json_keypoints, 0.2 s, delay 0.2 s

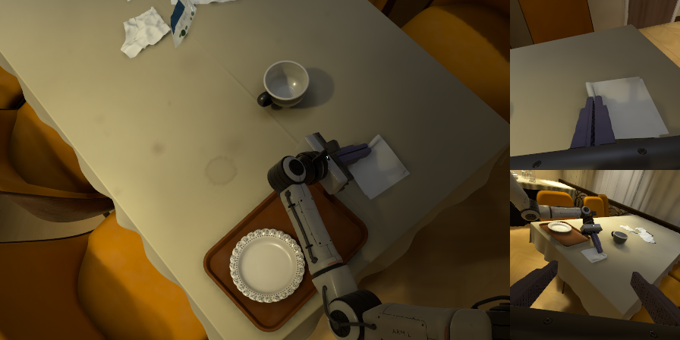R 425 -26 237, 6 93 -35, 100 -3 9, 128. L 496 420 18, 52 -64 -56, -78 -63 0, 2. Camera -75 566 1235, 38 7 -92, 10 -99 -4
{"right": {"points": [417.6, -137.8, 279.4, 351.3, -23.4, 230.6, 498.6, -28.0, 243.9]}, "left": {"points": [434.1, 497.1, 85.7, 487.6, 413.0, 18.1, 504.6, 426.6, 18.1]}}

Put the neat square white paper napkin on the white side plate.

{"right": {"points": [418.0, -137.6, 279.3, 351.6, -23.2, 230.5, 499.0, -27.8, 243.7]}, "left": {"points": [433.9, 497.4, 115.4, 487.9, 413.6, 47.7, 503.9, 426.5, 47.7]}}
